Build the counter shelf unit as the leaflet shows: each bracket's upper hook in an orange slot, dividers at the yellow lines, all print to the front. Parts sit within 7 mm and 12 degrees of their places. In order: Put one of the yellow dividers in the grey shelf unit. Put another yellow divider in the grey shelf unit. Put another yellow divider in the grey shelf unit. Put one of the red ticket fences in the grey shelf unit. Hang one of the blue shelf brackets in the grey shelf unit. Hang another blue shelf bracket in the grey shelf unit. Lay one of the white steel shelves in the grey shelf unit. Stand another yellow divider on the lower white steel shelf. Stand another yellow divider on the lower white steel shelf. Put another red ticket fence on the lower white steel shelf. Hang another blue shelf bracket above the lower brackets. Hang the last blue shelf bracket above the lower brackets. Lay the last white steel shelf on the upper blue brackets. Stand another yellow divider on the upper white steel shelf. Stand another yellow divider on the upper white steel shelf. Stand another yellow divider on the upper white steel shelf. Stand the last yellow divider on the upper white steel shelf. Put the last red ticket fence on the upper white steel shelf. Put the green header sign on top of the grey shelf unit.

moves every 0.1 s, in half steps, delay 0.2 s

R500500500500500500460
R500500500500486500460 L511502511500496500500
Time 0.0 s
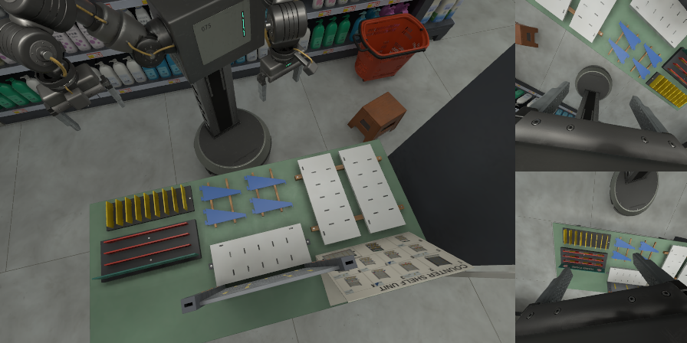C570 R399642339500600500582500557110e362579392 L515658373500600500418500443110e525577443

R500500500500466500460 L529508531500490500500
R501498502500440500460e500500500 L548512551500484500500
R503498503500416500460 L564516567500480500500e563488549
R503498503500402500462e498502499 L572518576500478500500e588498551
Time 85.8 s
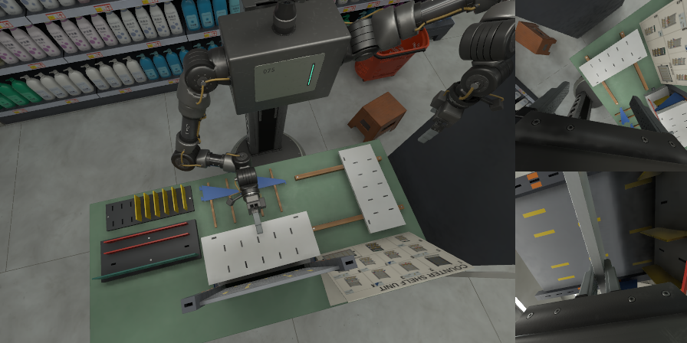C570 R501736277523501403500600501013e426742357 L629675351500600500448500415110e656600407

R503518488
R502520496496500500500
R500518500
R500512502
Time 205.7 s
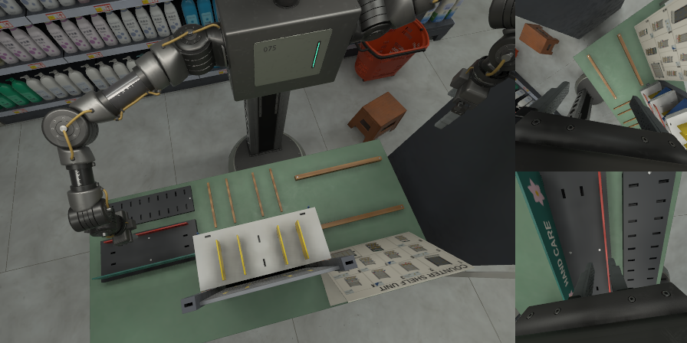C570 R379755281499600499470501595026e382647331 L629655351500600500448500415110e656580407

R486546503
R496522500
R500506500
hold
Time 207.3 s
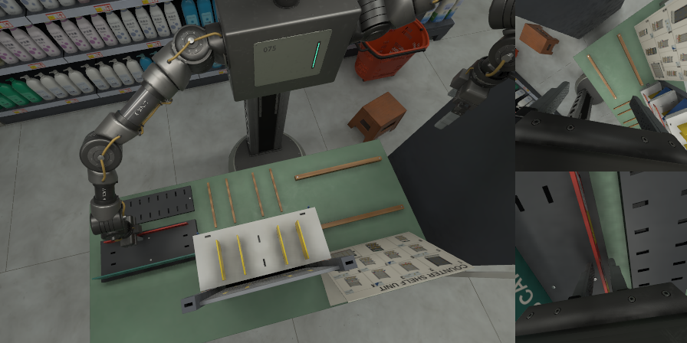C570 R375777282500600500477500597026e390664326 L629655351500600500448500415110e656580407

R500500500500500500500
hold
R500500500
hold
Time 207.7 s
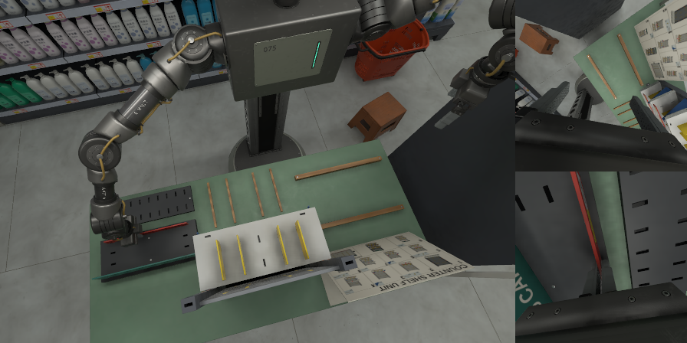C570 R375777282500600500477500597004e390663326 L629655351500600500448500415110e656580407

R500496500
R500478500
R500458500
R500442500e477450509
R500436500
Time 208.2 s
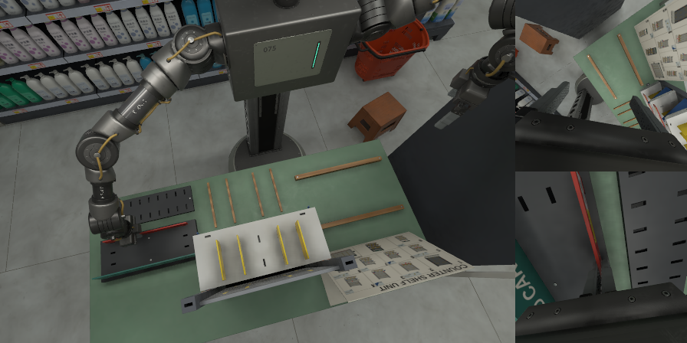C570 R375773282499600500477500597004e388660327 L629655351500600500448500415110e656580407

R500444500
R500460502
R500478500
hold
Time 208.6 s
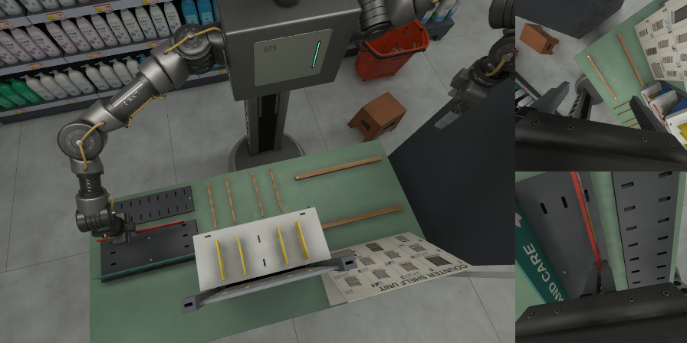C570 R375761282500600500477500597004e383651329 L629655351500600500448500415110e656580407

R500500500
hold
hold
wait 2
R500498502
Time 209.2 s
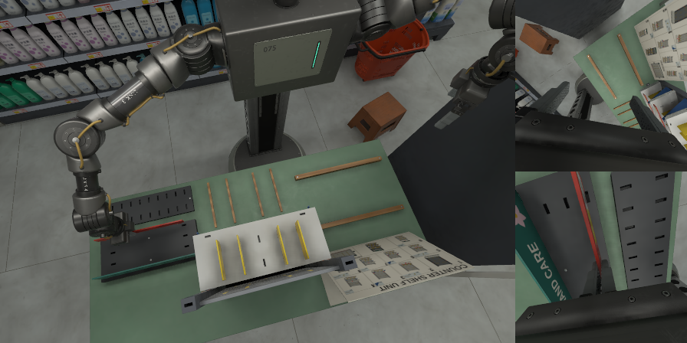C570 R375761282500600500477500597004e383651330 L629655351500600500448500415110e656580407

hold
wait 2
R524482501
R548466501
R571448503
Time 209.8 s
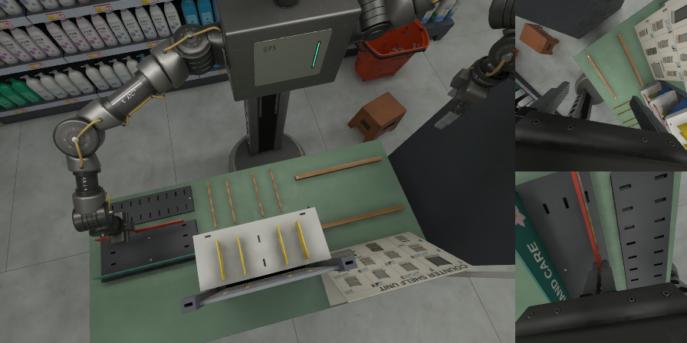C570 R375760282500600500477500597004e382650330 L629655351500600500448500415110e656580407

R585438505
R591430506
R593430506
R589430507
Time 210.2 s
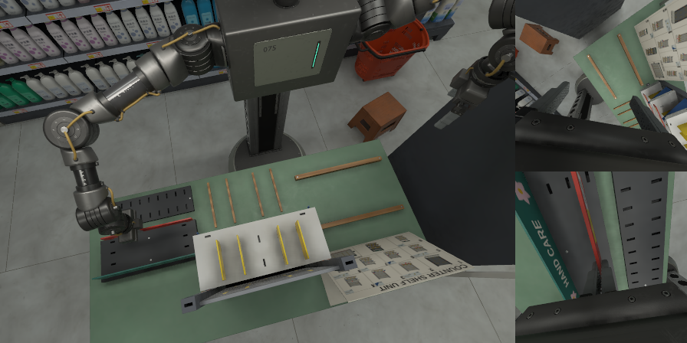C570 R391749283499600499477501597004e380643333 L629655351500600500448500415110e656580407

R589428505e511466487
R589428507
R589426507
R587424507
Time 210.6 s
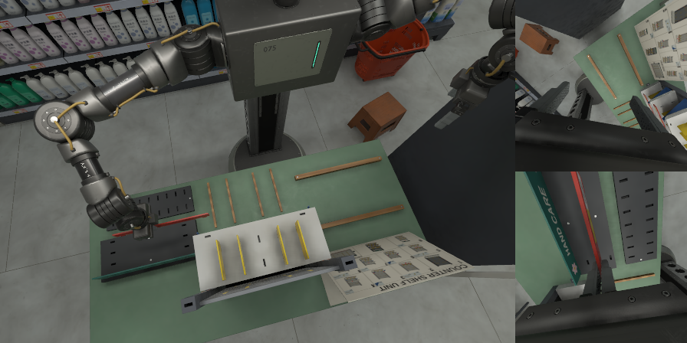C570 R409734284499600499477501597004e381637330 L629655351500600500448500415110e656580407

R587424505502500498500e531450469
R585424507e539438466
R585422507e541432468
R585420507e547426469
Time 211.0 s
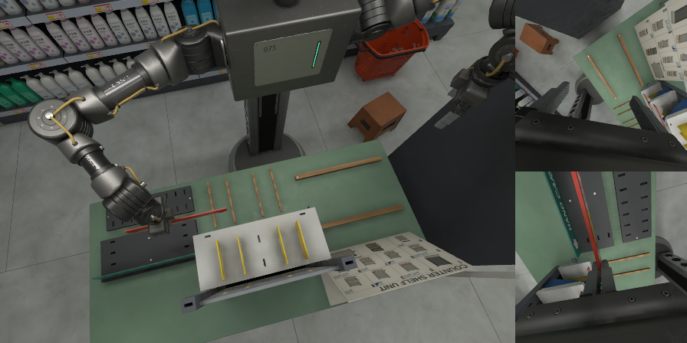C570 R427718285500600499477501597004e387628324 L629655351500600500448500415110e656580407

R585422505e551430470
R585424503e559430472
R587424501e564426475
R588428499e568434477
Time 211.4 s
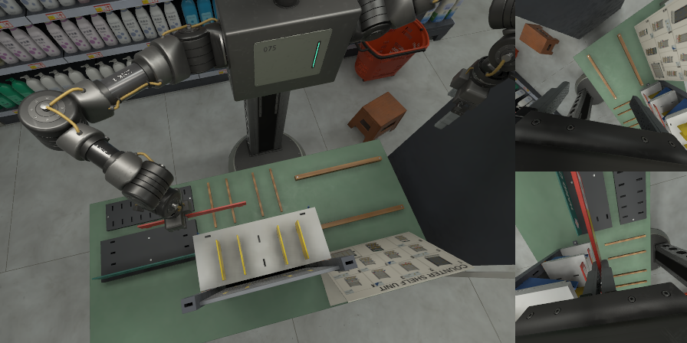C570 R445702287500600499477501597004e398613318 L629655351500600500448500415110e656580407

R592432496e576434478
R595442490e584436479
R601452483e590450478
R602476477e594476472
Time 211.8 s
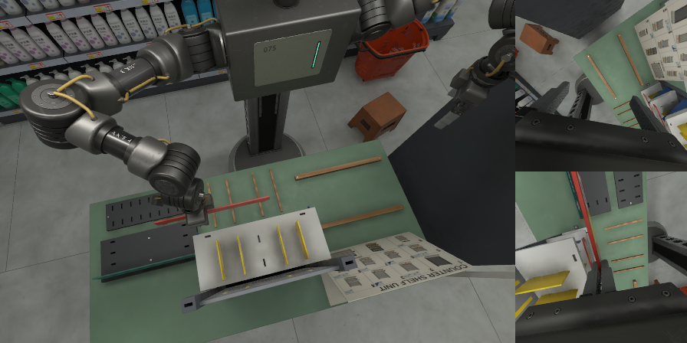C570 R464687286500600500477500597004e415598313 L629655351500600500448500415110e656580407

R599500469e595496466
R579534469
R552560478
R525562487
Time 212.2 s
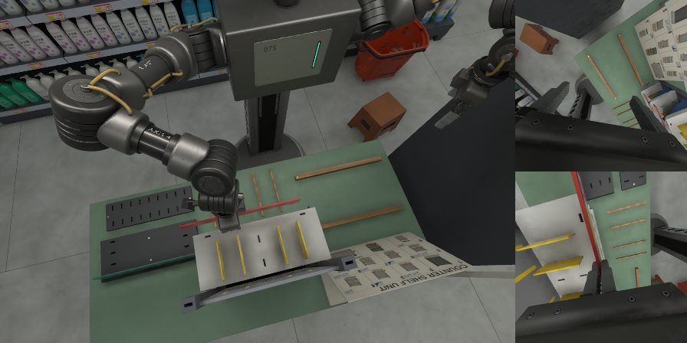C570 R485684281500600500477500597004e434597307 L629655351500600500448500415110e656580407

R506546495
R498524500
hold
Re496508498
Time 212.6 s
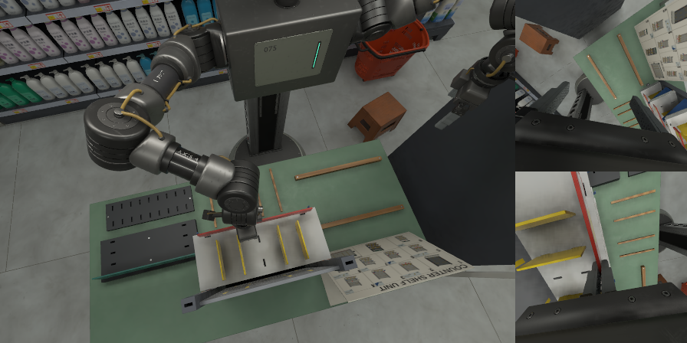C570 R490695278500600500477500597004e437603303 L629655351500600500448500415110e656580407

hold
hold
R498500500
hold
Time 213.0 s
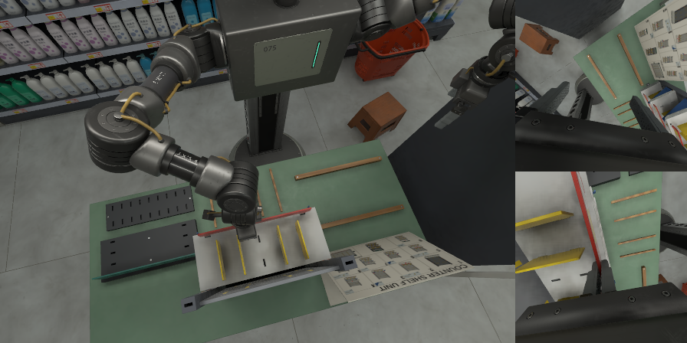C570 R490695279500600500477500597004e437604303 L629655351500600500448500415110e656580407

hold
R498500500
R498500500
hold
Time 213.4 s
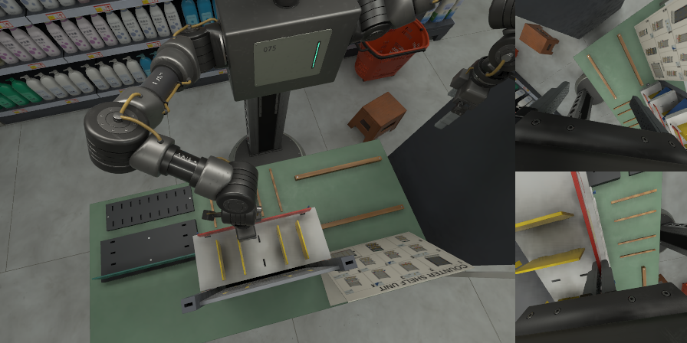C570 R489695279500600500477500597004e437604303 L629655351500600500448500415110e656580407

hold
R500512498
R502522498498500502500
R502526498
R502520498
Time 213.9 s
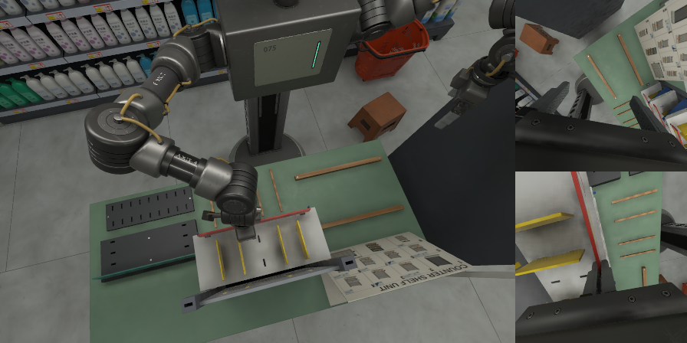C570 R489698278500600500477500597004e437606302 L629655351500600500448500415110e656580407

R498512500
R498504500
hold
hold
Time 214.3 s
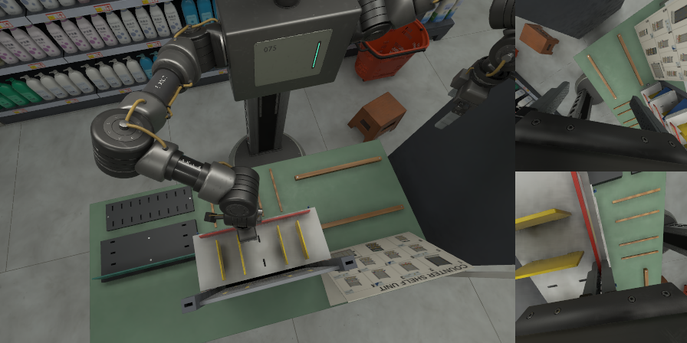C570 R489700278500600499477501597004e438607301 L629655351500600500448500415110e656580407

R498502500500500500522
hold
hold
hold
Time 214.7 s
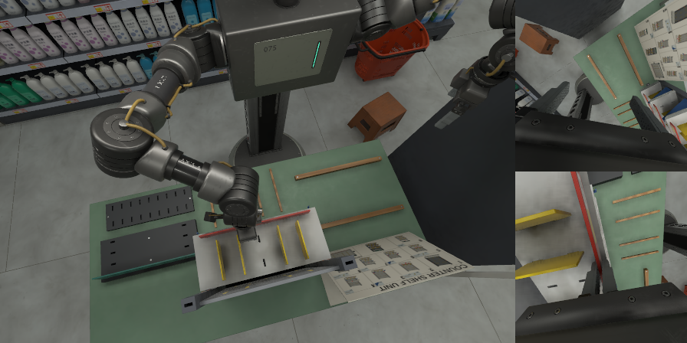C570 R489701278500600499477501597021e437608301 L629655351500600500448500415110e656580407

R500494500
R500470500
R500444500
R492422503
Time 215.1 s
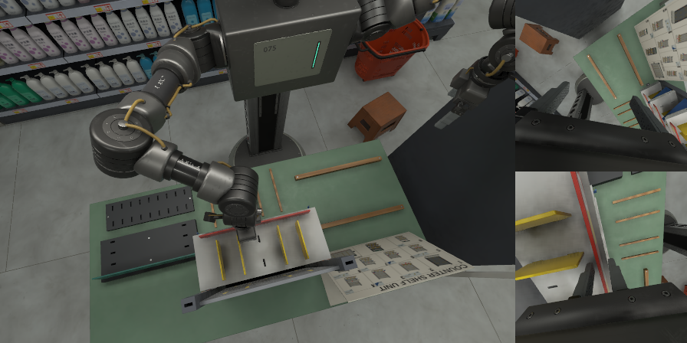C570 R489698278500600499477501597026e437606302 L629655351500600500448500415110e656580407

R478416504502500498500
R448428506501502492500e437462535
R416450507503504488500e404478542
R396480507502504486500
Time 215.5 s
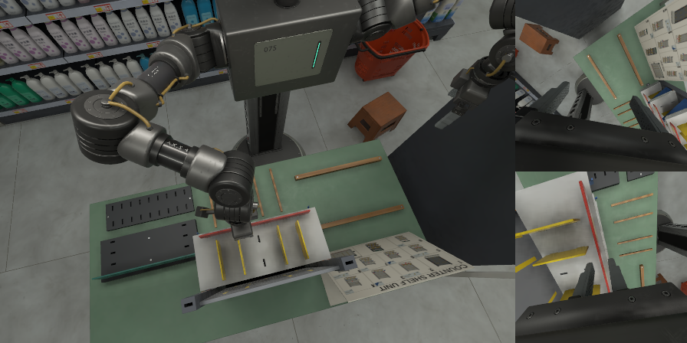C570 R485682279502600499478501597026e430598307 L630655351500600500448500415110e656580407

R390504508502502486500
R392526505503502488500
R398540503503502488500
R404552502503502490500
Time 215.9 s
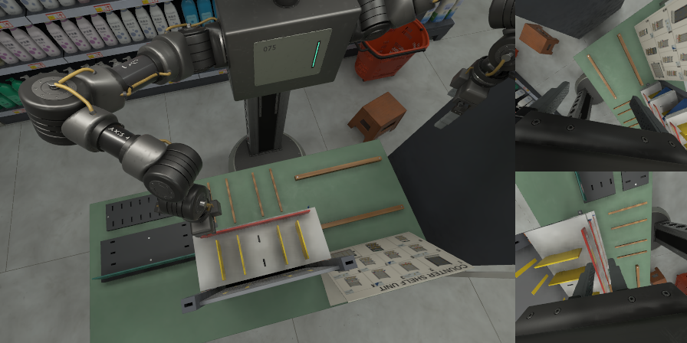C570 R462682280512599501480502598026e406602317 L629655351500600500448500415110e656580407

R405560500503502492500e432546539
R407568498503502492500
R411572497501502492500
R415574497501502494500
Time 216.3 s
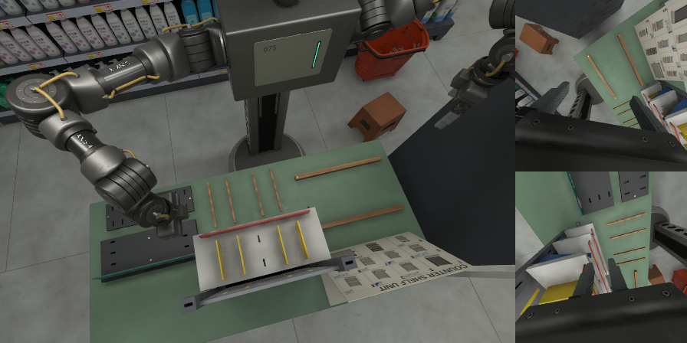C570 R442694280520598503481501598026e391612325 L629655351500600500448500415110e656580407

R415574495502502496500e462558524
R417574495502502496500
R415578495500502496500e476554519
R417578495500500496500e481550514
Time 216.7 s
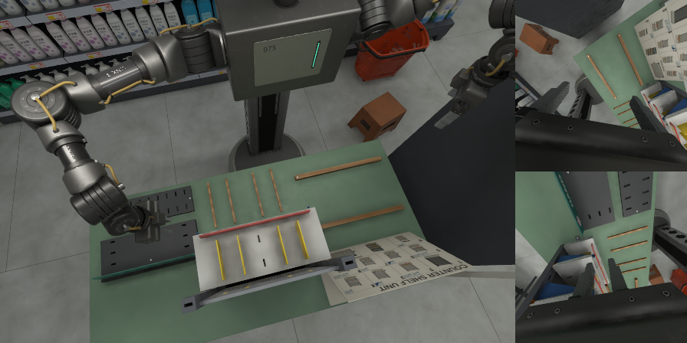C570 R424710279524597504483500598026e383624330 L629655351500600500448500415110e656580407

R417578495e489546507
R417578493500500498500e496540498
R421578492500500498500e505540491
R423580494500500498500e510542485
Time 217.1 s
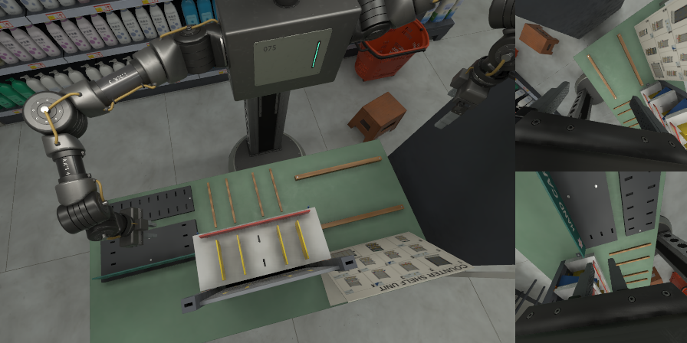C570 R407727278527596504483500598026e381634331 L629655351500600500448500415110e656580407

R427586494e518552478
R435590495500500500500
R449586495500500500500
R467572495
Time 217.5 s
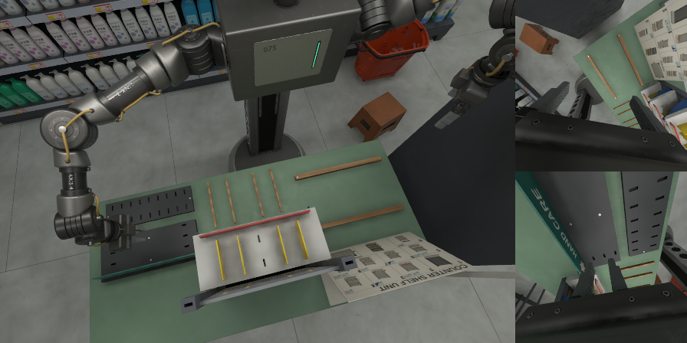C570 R391744277528596505482500598026e385644327 L629655351500600500448500415110e656580407

R484552498
R494528501
hold
hold
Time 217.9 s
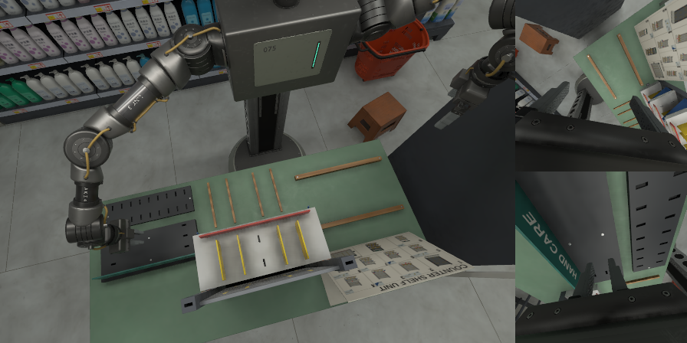C570 R386756277529596505482500598026e390653323 L629655351500600500448500415110e656580407

hold
R502500498
hold
B504500502
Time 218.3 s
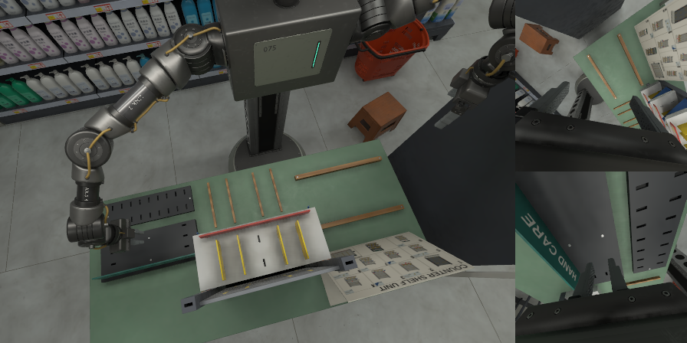C570 R386756277528596505482500598026e389653323 L629655351500600500448500415110e656580407

B517500507
B531500514
R503504492502500500500 B539501519
B535501518
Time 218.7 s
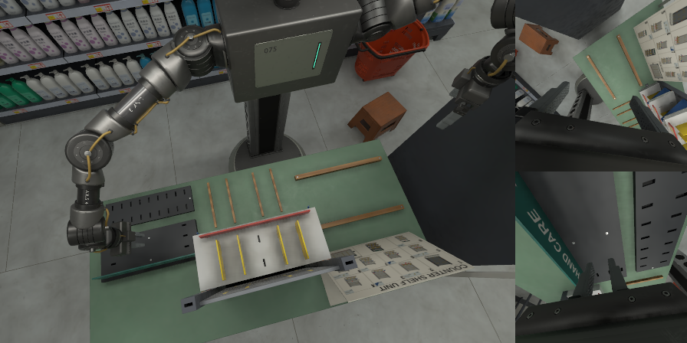C570 R390755269529596504481501598026e393653314 L631654348500600499449499414110e658580403

B523500511
hold
hold
hold
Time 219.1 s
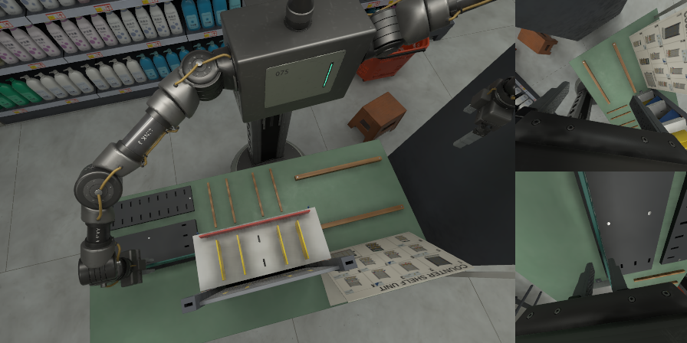C570 R400757251528596508477499597026e400653300 L639656338499600501453501412110e661580398

hold
hold
hold
hold
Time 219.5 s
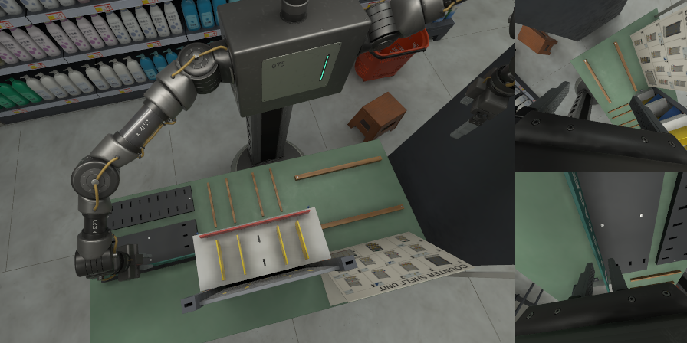C570 R398756254528596506477500597026e399653300 L637655342500600500453500412110e661580398

hold
hold
hold
R502520498
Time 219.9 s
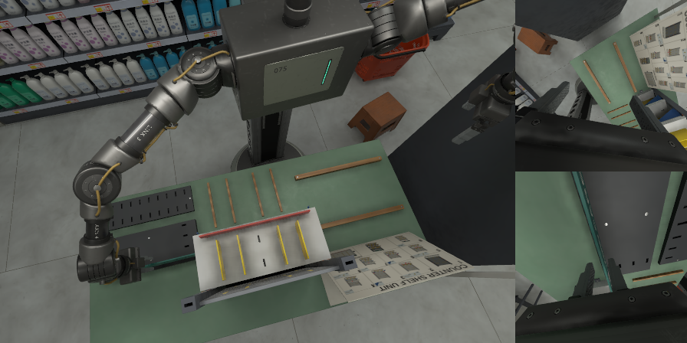C570 R399756254528596507477500597026e399653300 L637655341500600500453500412110e661580398

R504542498
R504552500
R502550504
R500544504
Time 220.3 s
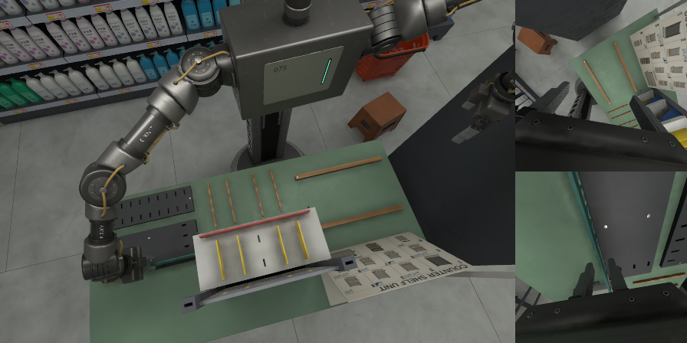C570 R399763253528596507477500597026e402659299 L637655340500600500453500412110e661580398

R500534502500498500500
R502518500
hold
hold
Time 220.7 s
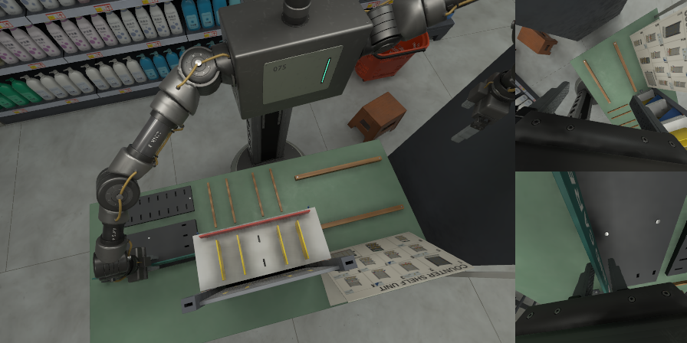C570 R399770254528596507476500597026e407666298 L637655341500600500453500412110e661580398

R498500502498500500474
hold
hold
hold
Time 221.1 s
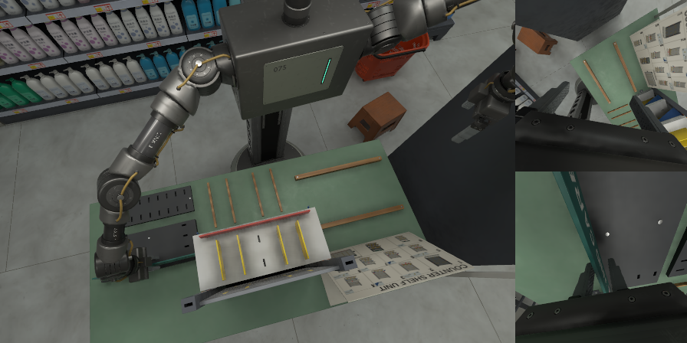C570 R399770254528596507476500597015e406665298 L637655341500600500453500412110e661580398

hold
hold
R500494502
R500472502
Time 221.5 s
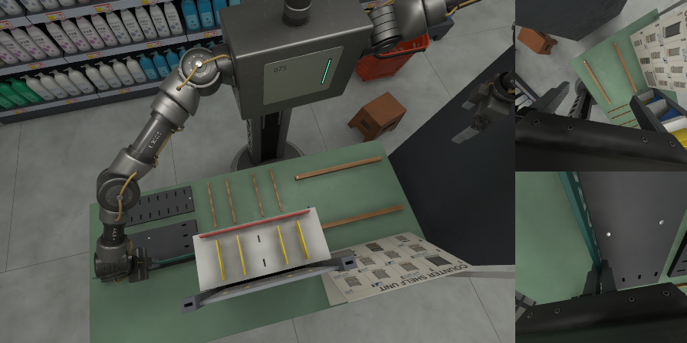C570 R399770254528596506476501597004e406665298 L637655341500600500453500412110e661580398

R500446502
R500428502
R500422502
R500430502
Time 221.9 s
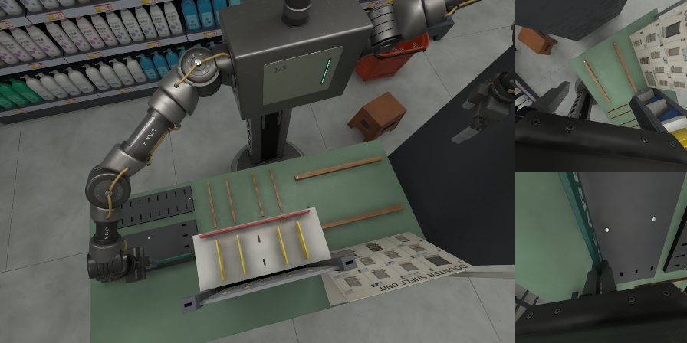C570 R399761254528596506477501597004e401657300 L637655341500600500453500412110e661580398

R500448500
R500474500
hold
hold
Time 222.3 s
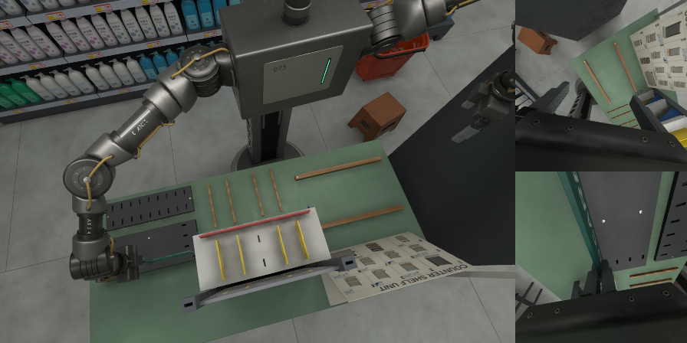C570 R399750254528596506476501597004e396649302 L637655341500600500453500412110e661580398

hold
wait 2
R502498498
R504498498
hold
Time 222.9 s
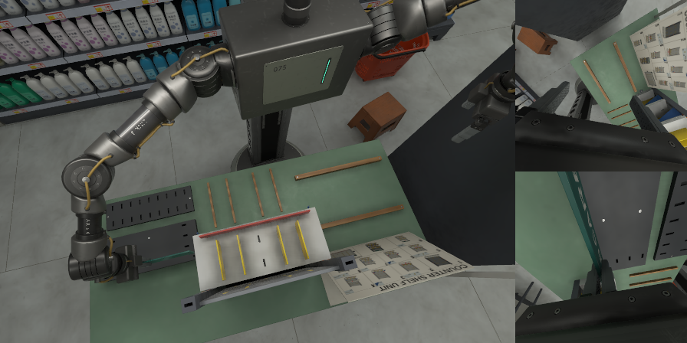C570 R399750254528596507476500597004e397649302 L637655341500600500453500412110e661580398

hold
hold
R511484523500496496500
R523466547497490490500
R535446564495486486500
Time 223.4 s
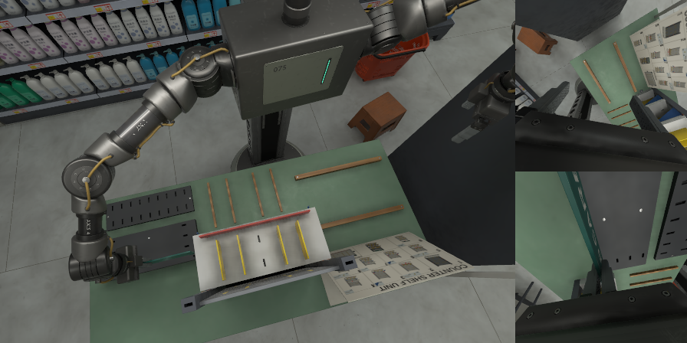C570 R400750254529596507476500597004e395648303 L637655341500600500453500412110e661580398

R548432574497484484500
R558420569497486484500
R563414559499488484500
R569410548499490486500
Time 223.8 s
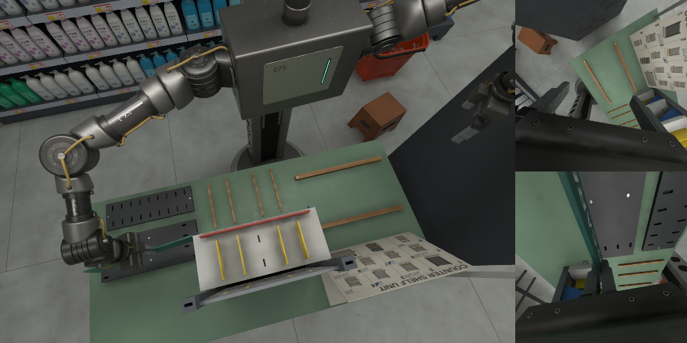C570 R408738267537593507467506594004e382641319 L637655341500600500453500412110e661580398

R568410538499492486500
R570408528501494488500
R571406522501496490500
R573406514502498492500
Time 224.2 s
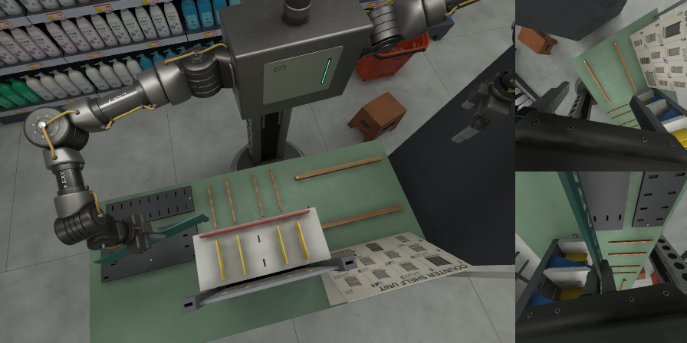C570 R422720277545589508462510592004e376638329 L637655341500600500453500412110e661580398

R575406508502500492500
R576404502
R574406498502502496500e515472475
R574406494502502496500e516464469
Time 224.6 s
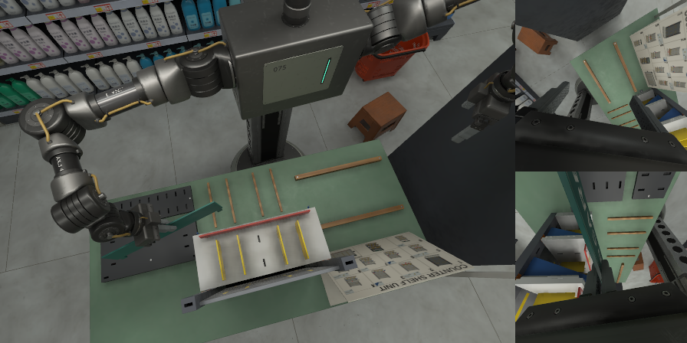C570 R437700279549587509462512592004e377635328 L637655341500600500453500412110e661580398

R574406492504502496500e520462463
R574408490504504496500e530460458
R575410486e532454458
R575410484502504498500e538444458
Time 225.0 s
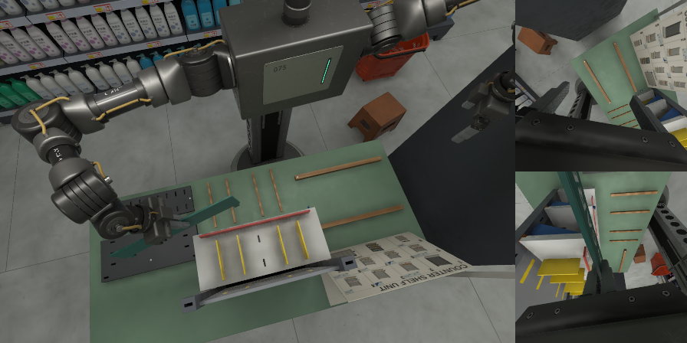C570 R452681278551585509464511593004e381627321 L637655341500600500453500412110e661580398

R573412482502504500500e542432462
R575412478502506500500e548426463
R575414476502506500500e554424467
R575414472502506502500e562420469
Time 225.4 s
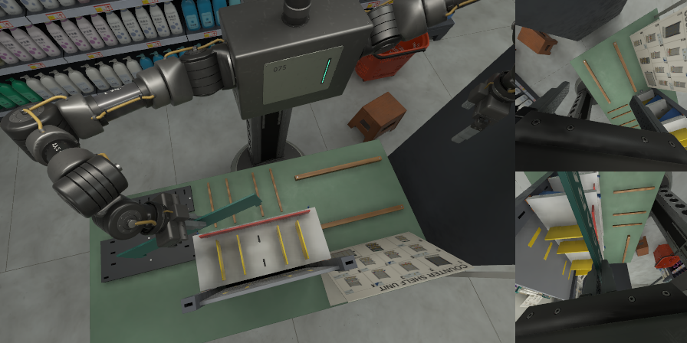C570 R468662275552585509467510594004e390614312 L637655341500600500453500412110e661580398

R572418470500504504500e570422470
R576420466500504506500e581416474
R578422462502506506500e593416475
R578428458502506508500e603414482
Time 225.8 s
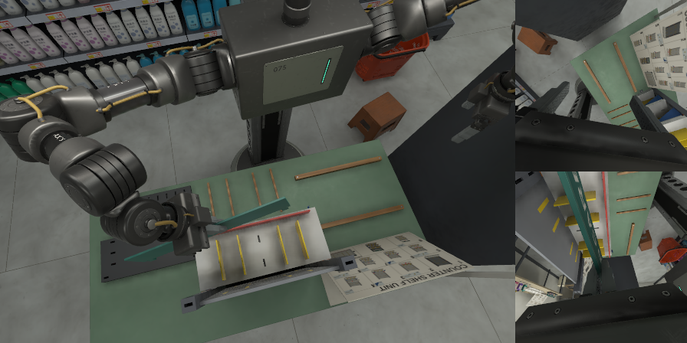C570 R483645269551586508471508595004e406596306 L637655341500600500453500412110e661580398

R578434452501506512500e620416488
R577442444499506516500e642422488
R577456436499504518500e668434489
R572484432501504522500e684458488
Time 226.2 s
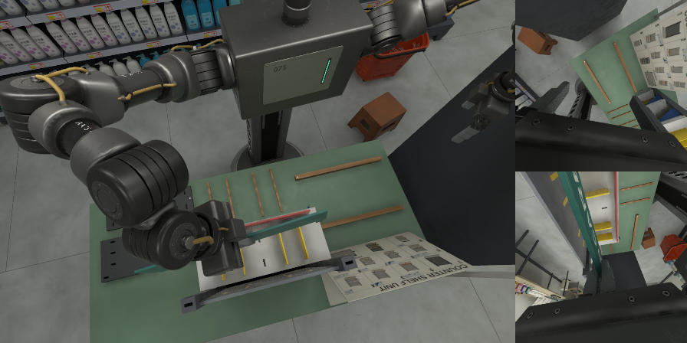C570 R499630259545589508475504597004e431579302 L637655341500600500453500412110e661580398

R564510432501504522500e684486488
R543540450499502518500
R520560471499500510500
R499556486
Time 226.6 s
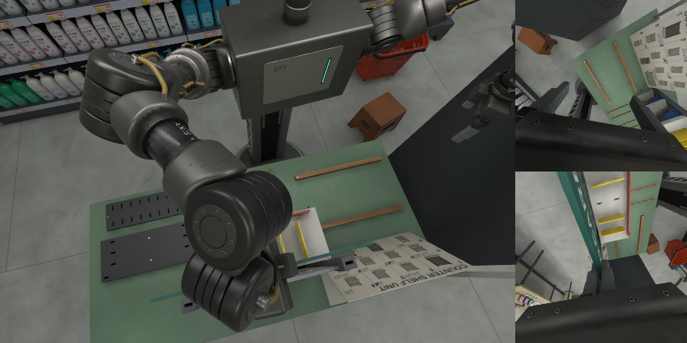C570 R514628245531595507477500597004e466574300 L637655341500600500453500412110e661580398

R490536497500500500500
R492518500
hold
hold
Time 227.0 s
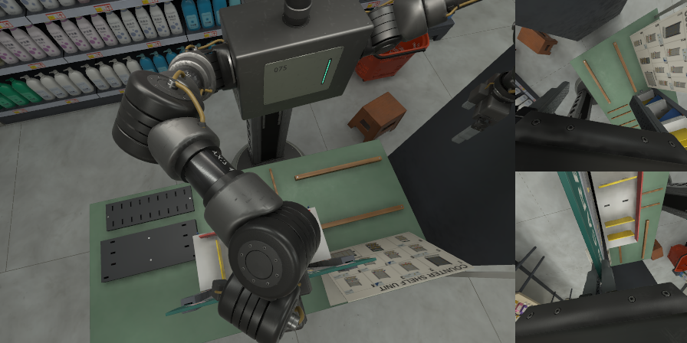C570 R515638243528596507477500597004e464579296 L637655341500600500453500412110e661580398

hold
R500504500
R498508500498500500500
R498514502
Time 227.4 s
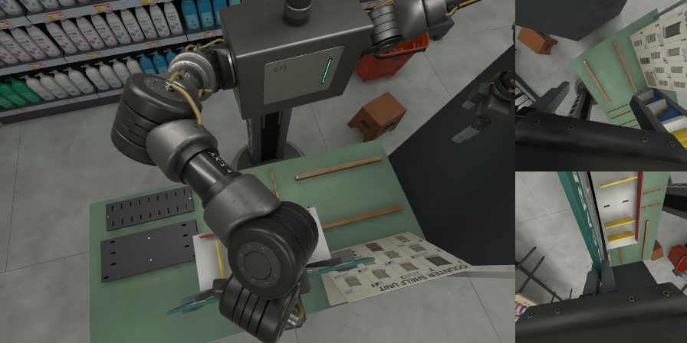C570 R516638243528596507477500597004e464579296 L638655341500600500453500412110e661580398

R500516502
R504518502
R504520500
R504524502
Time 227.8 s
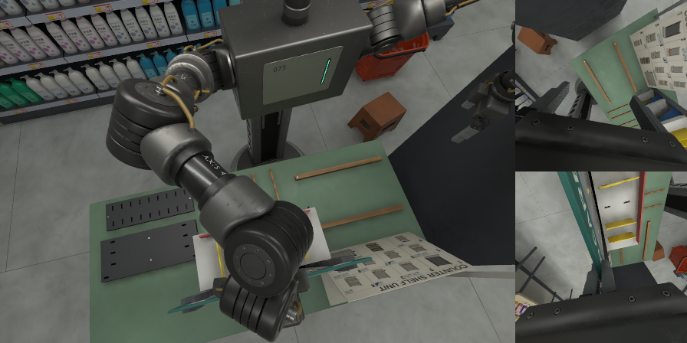C570 R515641243528596506477500597004e461581294 L637655341500600500453500412110e661580398

R502520502
R502512502
hold
hold
